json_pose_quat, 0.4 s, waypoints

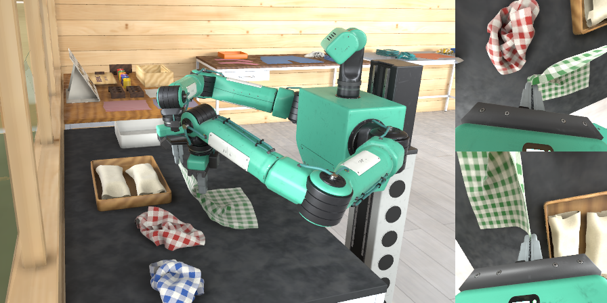R 588 -113 125, -10 0 -99, 99 1 -10, 2. L 580 147 134, -10 -17 -98, -49 -85 20, 2. Base. Camera 896 1266 649, -31 -89 -33, -95 32 2
{"right": {"position": [0.588, -0.113, 0.125], "rotation": [0.037, -0.704, -0.708, 0.036], "gripper": 0.002}, "left": {"position": [0.580, 0.147, 0.134], "rotation": [0.098, 0.961, -0.258, -0.025], "gripper": 0.002}, "base": [0.000, 0.000, 0.000]}

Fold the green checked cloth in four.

{"right": {"position": [0.581, -0.111, 0.128], "rotation": [0.025, -0.705, -0.708, 0.034], "gripper": 0.000}, "left": {"position": [0.577, 0.150, 0.138], "rotation": [0.094, 0.959, -0.267, -0.019], "gripper": 0.000}}
